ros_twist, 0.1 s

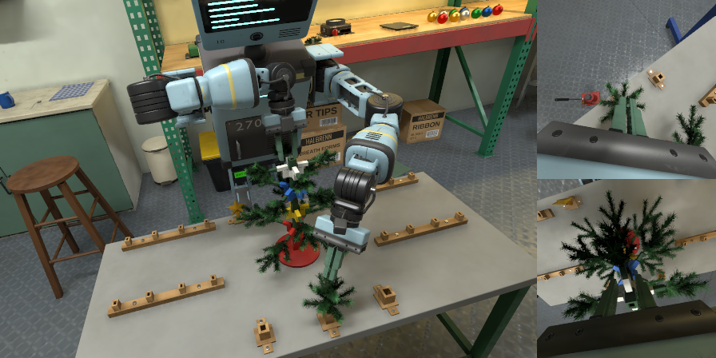R 391 8 341, 20 0 -98, 2 100 1, 30. L 688 10 189, 33 -38 -86, -76 -65 0, 5. Base. Camera 1113 -186 769, -82 15 -56, 24 97 -9

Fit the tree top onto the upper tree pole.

right_twist: {linear: {x: -0.015, y: -0.006, z: 0.083}, angular: {x: -0.05, y: 0.07, z: 0.00}}
right_gripper: {position: 0.034}
left_twist: {linear: {x: 0.004, y: 0.000, z: 0.124}, angular: {x: 0.00, y: 0.00, z: 0.00}}
left_gripper: {position: 0.000}
cmd_vel: {linear: {x: 0.000, y: 0.000}, angular: {z: 0.00}}
